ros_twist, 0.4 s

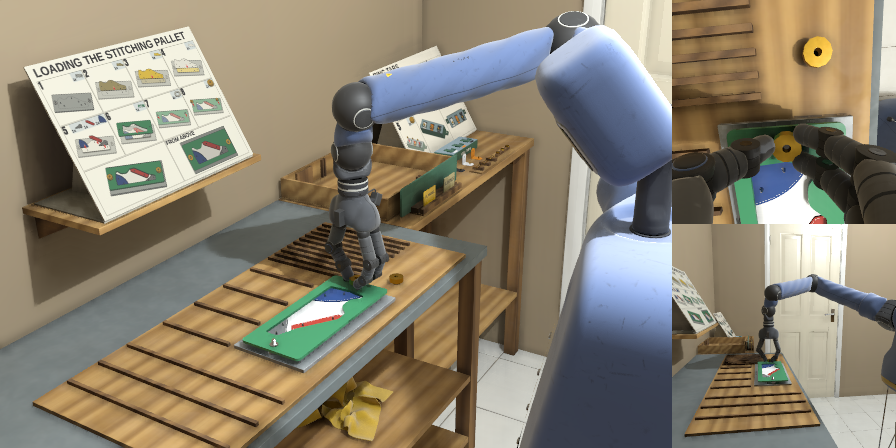R 691 -399 57, -1 1 -100, -99 16 1, 17, tips 0 -21 176, 15 18 177, -15 20 178. Base. Camera -132 906 826, 51 -77 -39, -84 -54 -3

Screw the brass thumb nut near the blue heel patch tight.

twist: {linear: {x: -0.002, y: -0.003, z: 0.000}, angular: {x: -0.01, y: -0.01, z: -1.81}}
gripper: {position: 0.003}
thumb: {thumb_x: 0.000, thumb_y: 0.000, thumb_z: 0.000}
index: {index_x: 0.000, index_y: 0.000, index_z: 0.000}
middle: {middle_x: 0.000, middle_y: 0.000, middle_z: 0.000}
cmd_vel: {linear: {x: 0.000, y: 0.000}, angular: {z: 0.000}}
